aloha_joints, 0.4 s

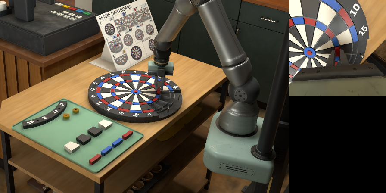R joints 10 28 -24 121 19 35 25, 406 -220 58, -1 0 -100, -96 -29 1, 15. Torso joints 489. Base. Camera 75 1518 1029, 19 -84 -50, -96 -26 7
[0.177, 0.492, -0.426, 2.114, 0.338, 0.605, 0.441, 0.14, 0.489, 0.000, 0.000, 0.000]

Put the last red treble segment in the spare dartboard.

[0.191, 0.516, -0.409, 2.120, 0.357, 0.575, 0.426, 0.00, 0.489, 0.000, 0.000, 0.000]
